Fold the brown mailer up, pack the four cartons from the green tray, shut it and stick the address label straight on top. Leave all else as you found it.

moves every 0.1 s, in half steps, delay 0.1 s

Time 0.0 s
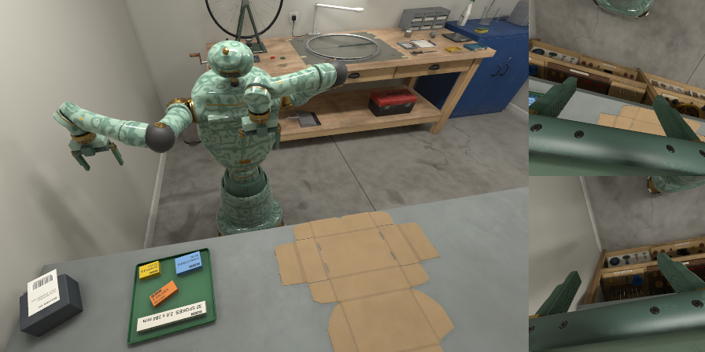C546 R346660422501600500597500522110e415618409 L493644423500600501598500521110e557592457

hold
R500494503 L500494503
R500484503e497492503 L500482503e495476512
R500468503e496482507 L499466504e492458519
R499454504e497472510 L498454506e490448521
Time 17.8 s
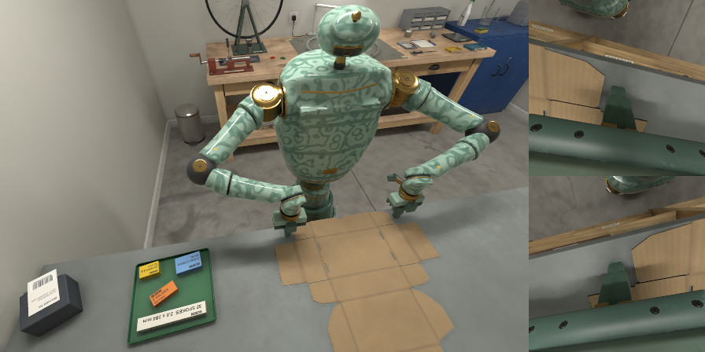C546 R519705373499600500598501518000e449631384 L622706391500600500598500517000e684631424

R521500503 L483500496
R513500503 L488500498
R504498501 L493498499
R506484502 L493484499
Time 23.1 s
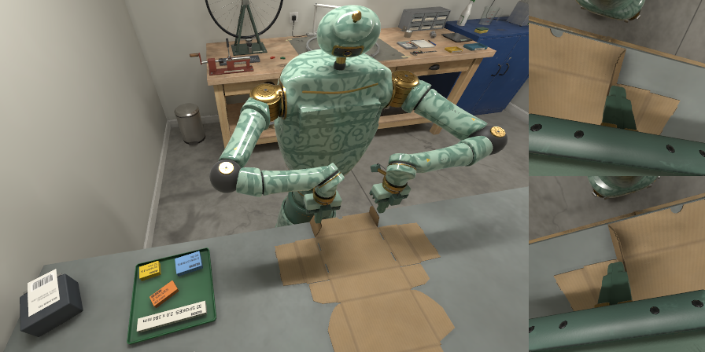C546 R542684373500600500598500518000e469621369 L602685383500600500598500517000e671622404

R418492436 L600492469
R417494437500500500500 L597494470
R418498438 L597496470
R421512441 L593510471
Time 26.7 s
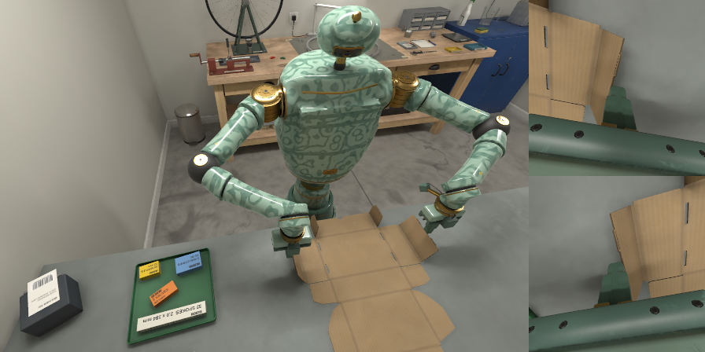C546 R517689345500600500598500518000e454623378 L635690364501600500598499517000e682623417

hold
R464500490 L536500504
R436502477 L568502500
R457510458 L553510474
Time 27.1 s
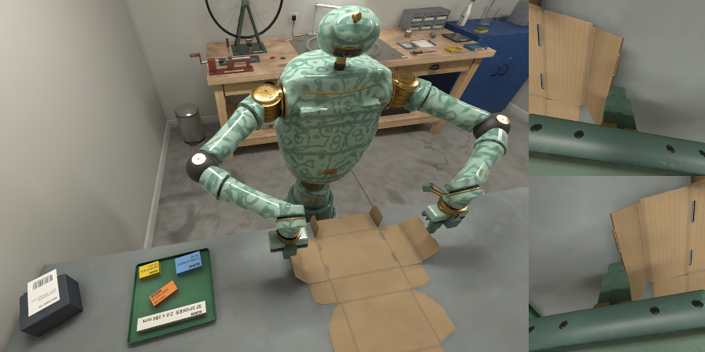C546 R513690343500600500598500518000e452623379 L640690364501600500598499517000e683623419

R503518444 L515518445
R537522435 L484522426
R559522434 L467522419
R567520439 L457520421
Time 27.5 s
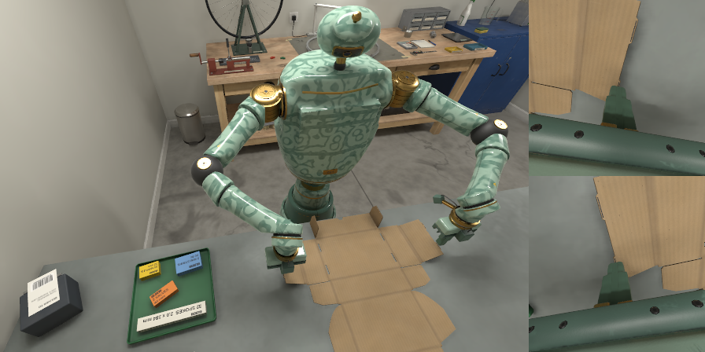C546 R515693331500600501598500518000e456625377 L642694353500600501598500517000e680625415

R566522444 L457520424
R553528453 L464526438
R538534467 L474534457
R521534484 L484534479
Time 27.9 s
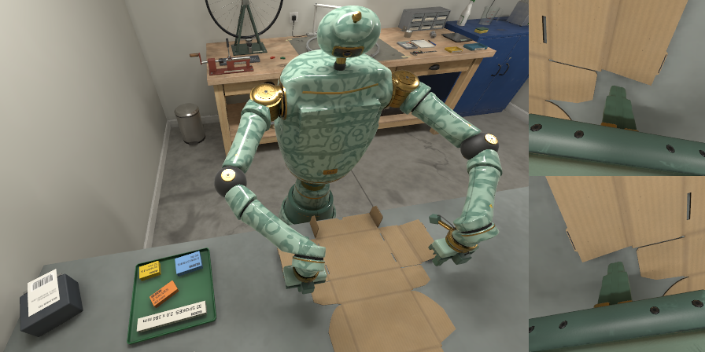C546 R527699320500600501598500518000e473629369 L634700338500600501598500517000e667629402

R511530496 L492530494
R504524501 L496524499
R502518501 L499520502
R500510500
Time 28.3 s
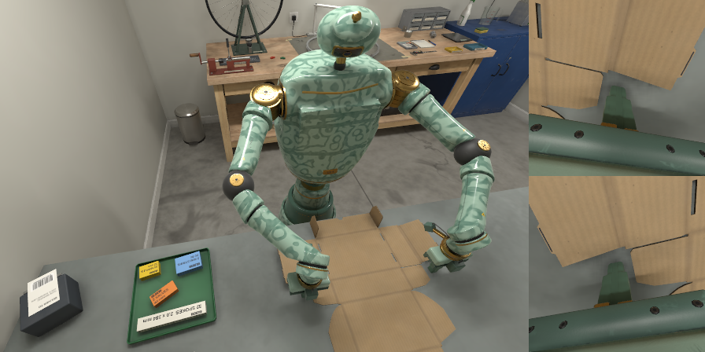C546 R529705319500600501598500518000e478632369 L632706337500600500598500517000e663633400

hold
hold
R510504498 L493502496
R517502496 L484502491
R524502497 L478500489
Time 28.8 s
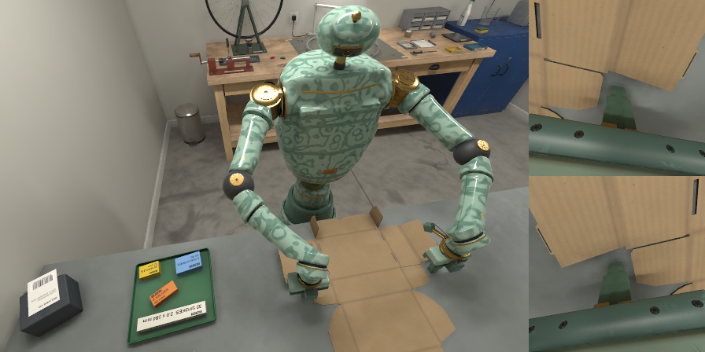C546 R529705319500600500598500518000e479633369 L632706337500600500598500517000e662633400

R521502500 L481500492
R514502502500500500500 L488500495
R509500502 L494498498
R509486502 L494484500
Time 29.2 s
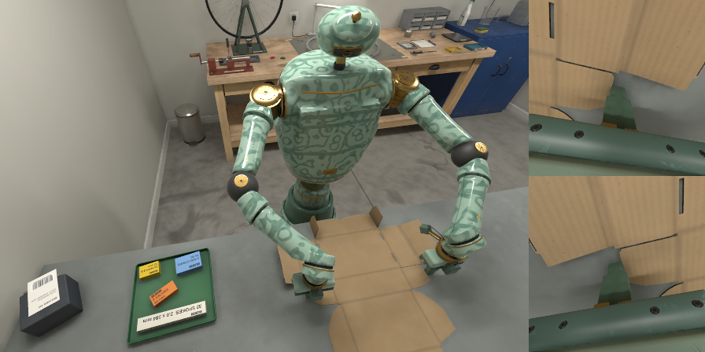C546 R532705319499600500598500517000e482633368 L629706335501600500598499517000e660634398

R512468502 L493468499
R519450503 L483452499
R522448505 L476448498
R510466503 L490464499
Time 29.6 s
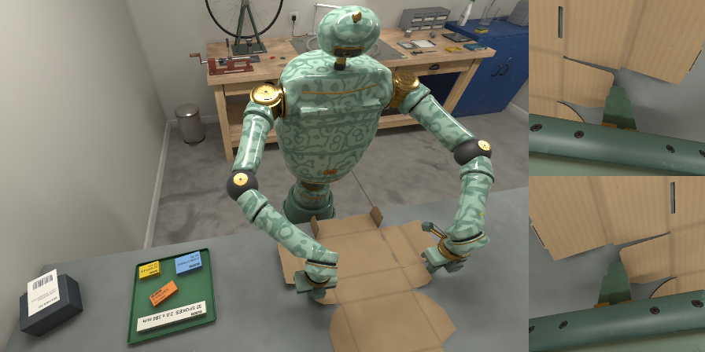C546 R533700319499600500598501517000e481630367 L628701335501600500598499518000e661631398

R490494499 L510492503
R474532496 L525532505
R476558498 L525560505
R489552501 L510552503
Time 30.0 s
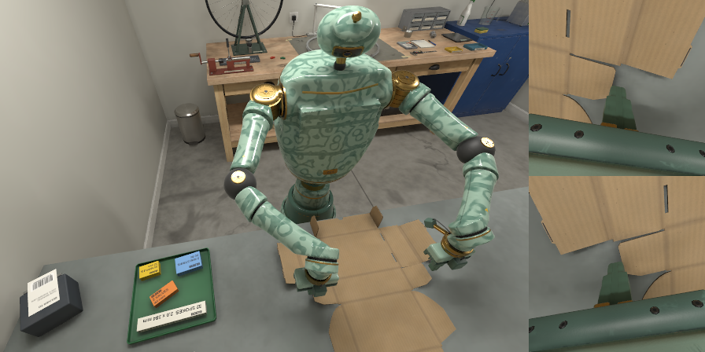C546 R532698318500600500598500518000e480629367 L629699335501600500598500517000e662630398

R504522501 L494522500
R512498502 L487500500
R513488503 L487488500
R513476503 L488474498
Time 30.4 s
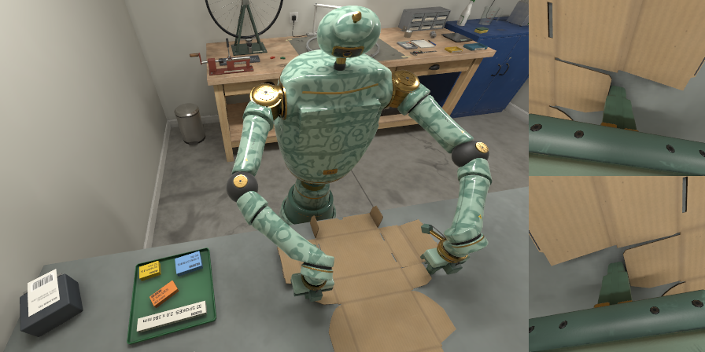C546 R532705318500600500598500518000e481633368 L629706335500600500598500517000e660634399

R516464503 L487464497
R523460504 L477460496
R532462506 L467462496
R548468509 L454470492
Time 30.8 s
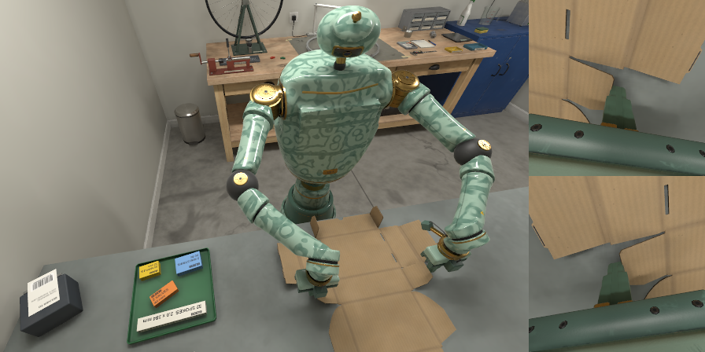C546 R534698319499600500598501517000e482630367 L627699335501600500598499517000e660631397

R559478511 L442480490
R571494513 L432492490
R568506510 L435504487
R560508509 L439506488
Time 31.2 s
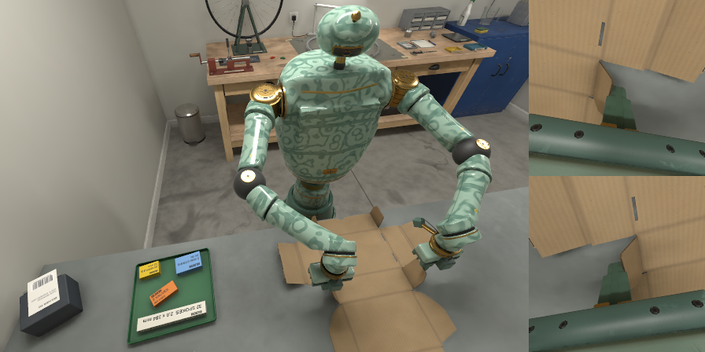C546 R545693321499600500598501518000e488628365 L617694333501600500599499517000e655628393

R553514511 L444514492
R546528510 L453526494
R539536507 L463536494
R526538506 L474538496
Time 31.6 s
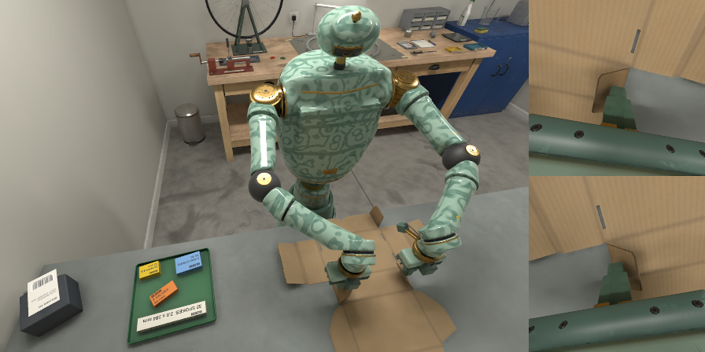C546 R556696323500600500598500518000e498630365 L605697331500600500598500517000e645630390

R515534505 L483534499
R506522502 L492520501
L497508500
hold
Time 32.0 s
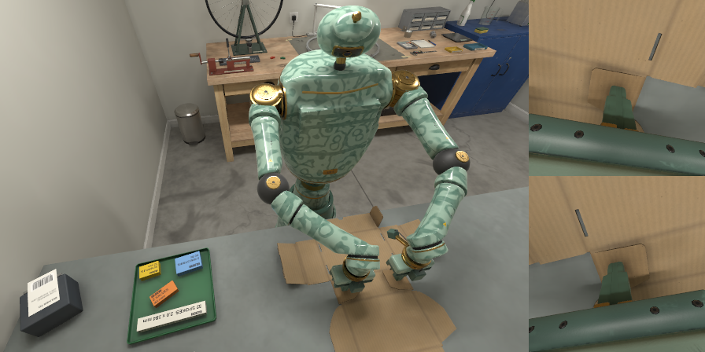C546 R560703324500600500598500518000e503633366 L601704330500600500598500517000e641634389

hold
hold
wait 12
R497458500 L506474502e515480497
R490416499500496500510 L510444503
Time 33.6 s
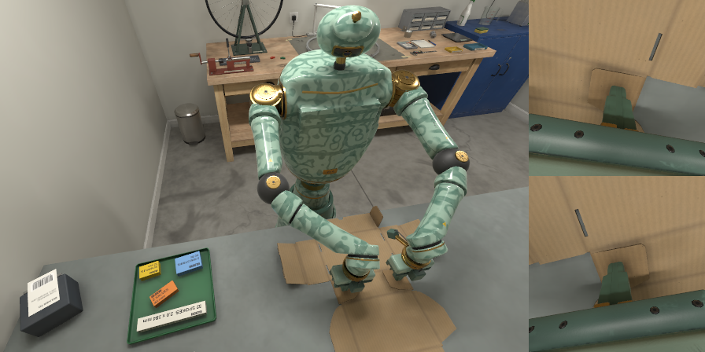C546 R560703324500600500598500518000e503633366 L601704330500600500598500517000e640634389

R484402497500484500500 L513426506
R483420501501468498527 L512428510500498500515
R484446500501452498500 L502438520
R487470497502440501516 L488452529502500501525
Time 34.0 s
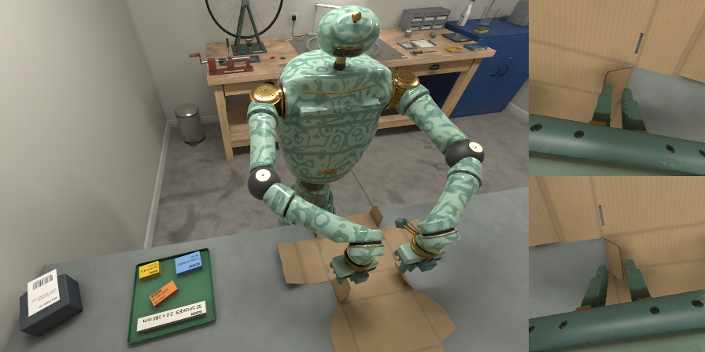C546 R557685323500600500594500533027e497625364 L604690332500600499598500518015e647626389

R491482498502436501500 L469470542
R493486499500436500517 L459484552500500500524
R492490501500436500500 L453492555
R490492499501436498514 L453494555500500500524
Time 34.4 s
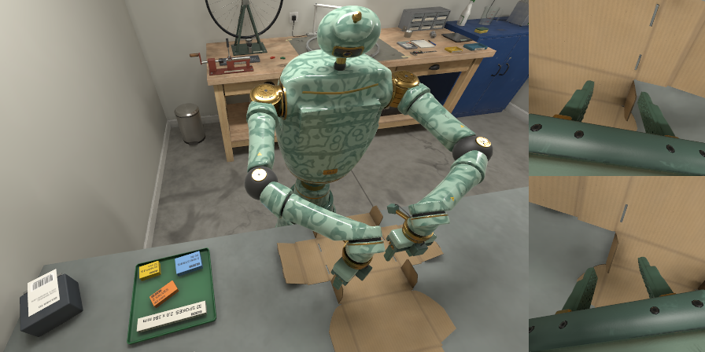C546 R555681323500600500569500572060e495624364 L597684341500600499598500518064e650622390

R493494499501436498500 L452496554
R494498500500434500512 L452504551502500501513
R496502502500434500500 L453524536
R497508500500436500508 L458544522501500498508
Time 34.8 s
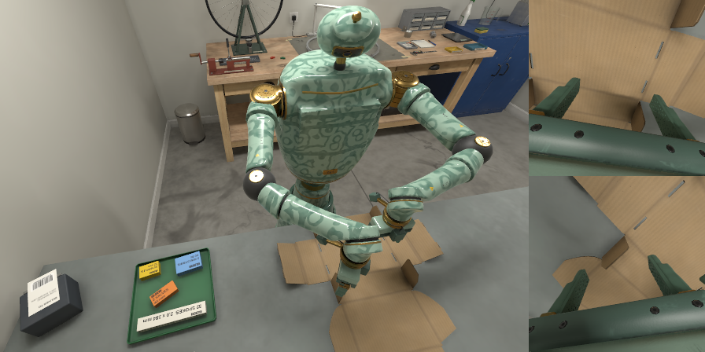C546 R554681322500600500529500596086e494626364 L587684352500600499598500518101e650622389

R500524500500436500500 L464558511
R500540503500440500500 L469562508
R500554503500460500500 L482556506
R499564504 L493548502
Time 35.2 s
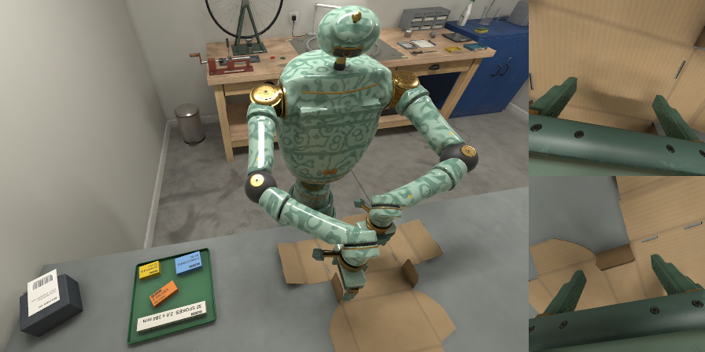C546 R554687322500600500485500599094e495630365 L580697354501600500598499518109e643628388

R499558504499498502500 L499538502
R500542503 L502530501
R499522502 L502526501
R499508502 L500524500
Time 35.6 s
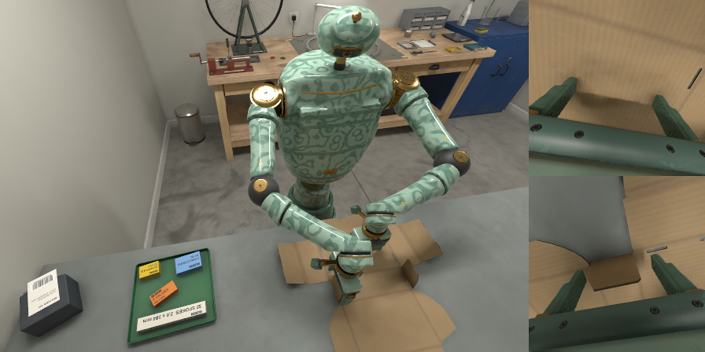C546 R554697323500600500482500598094e496636367 L580704354501600500598499518109e641634389

L500516500
L502516501
hold
hold
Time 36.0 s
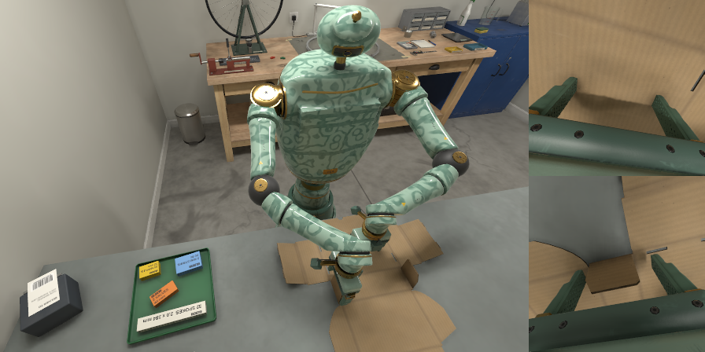C546 R554698323500600500482500598094e497637368 L580705354499600500598501518108e641635390

hold
R495498506 L502516501
R492496512 L502518501
R493490518498498499500
R496480517
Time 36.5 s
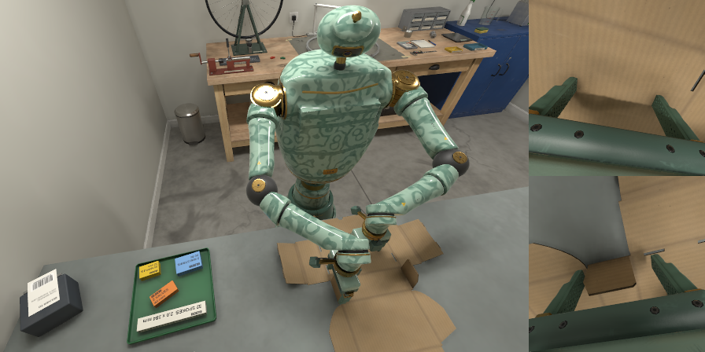C546 R553697324500600500482500598094e495637368 L580705354499600500598501518108e641635390

R496472526496500499500e469482497
R496466536494500500500e463480497
R494468547496500499500
R502508486503500500500 L498500499500500500500
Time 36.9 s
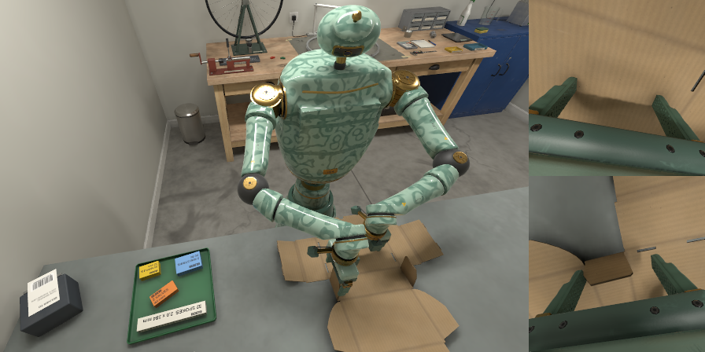C546 R552692329500600495482505598095e488634368 L579705354499600500598501518109e641635390

hold
hold
hold
hold
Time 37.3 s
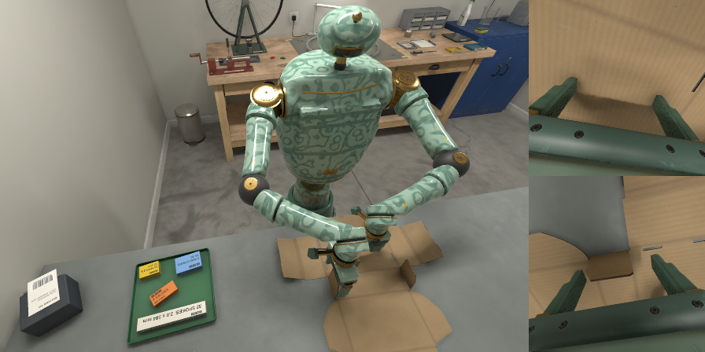C546 R552693327500600496482504598094e489635368 L579705354499600501598501518109e641635389

R494510498503506500500 L500504500
R491522495507512501500 L502508501
R493522499 L502512501
R497516503 L502514501
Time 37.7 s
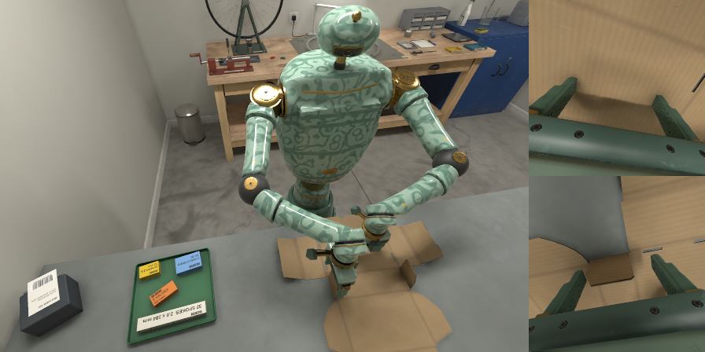C546 R551695327500600499486502599094e490635368 L579705354499600500598501518109e641635390

R499510504500500500500 L502516501
R500504503
R500498503
R500492506
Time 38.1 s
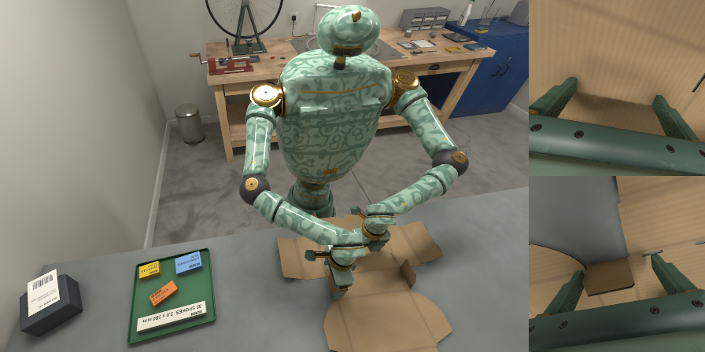C546 R551697328500600499487501599094e490637368 L579705354499600500598501518109e641635390

R499490507498500499500
R499488510
R498486512500500500500
R500486513499500502500
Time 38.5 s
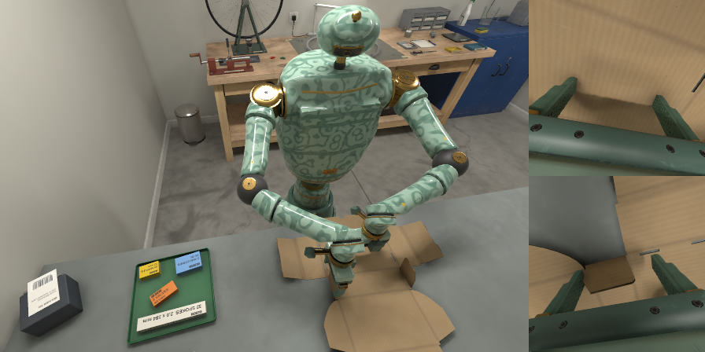C546 R550695329501600498488502599095e488636368 L579705354499600500598501518109e641635390

R501492511
R499498507
hold
hold
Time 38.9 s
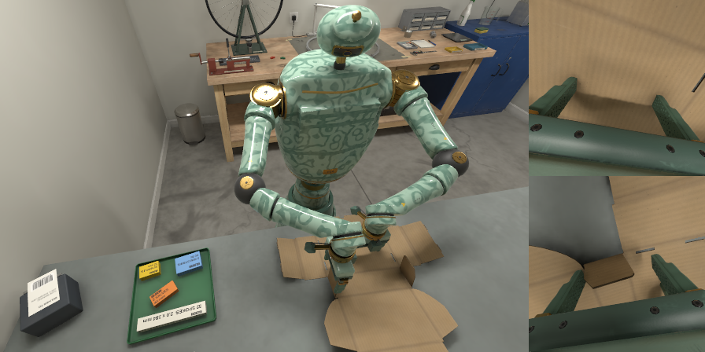C546 R550693330500600496488504599095e487635368 L579705354499600500598501518109e641635390

hold
R499496510501500498500
R499490517 L502518501
R498486524500500500500
R498486530497500500500
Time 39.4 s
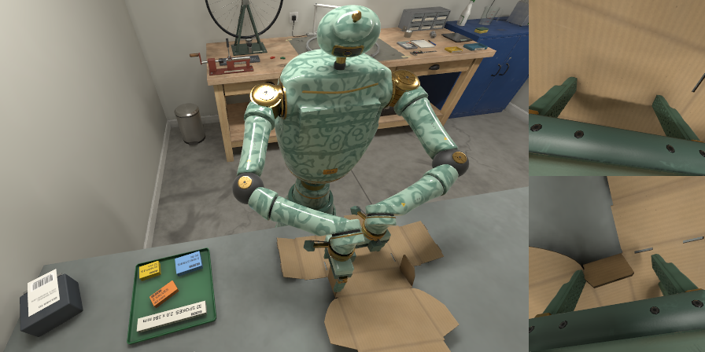C546 R550691331501600495488505599095e485634368 L579705354499600500598501518109e641635390

R497486537497500500500
R498486543498500499500
R495490549498500499500
R494496553497500500487
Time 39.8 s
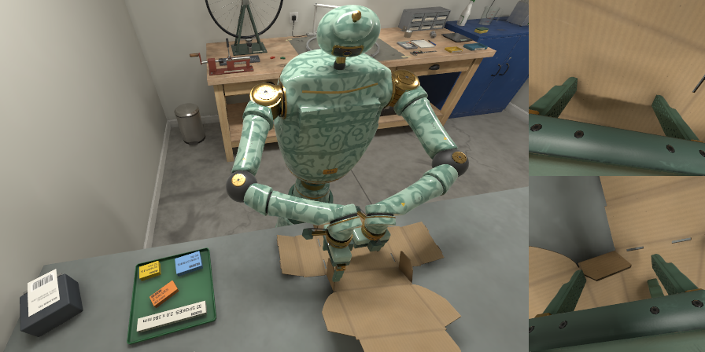C546 R549687337501600490488510599095e480633369 L579705354499600500598501517108e641635390

R496504551497498500500
R495510546500498500471
R497518534500500500500
R497520521500500500495
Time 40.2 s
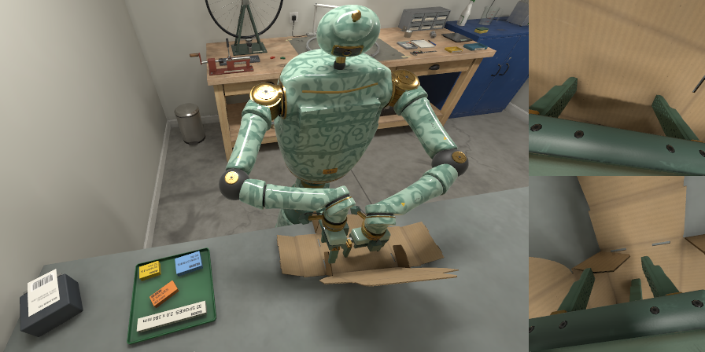C546 R548686347502599485488516598065e475632370 L579705354499600500598501517108e641635390

R497522516502500501500
R495522515
hold
R499516502
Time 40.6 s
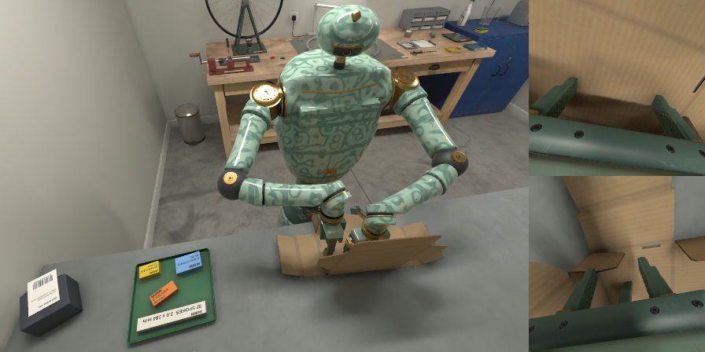C546 R548688351502598482488518598060e474633371 L579705354499600500598501517108e641635390

hold
hold
hold
hold
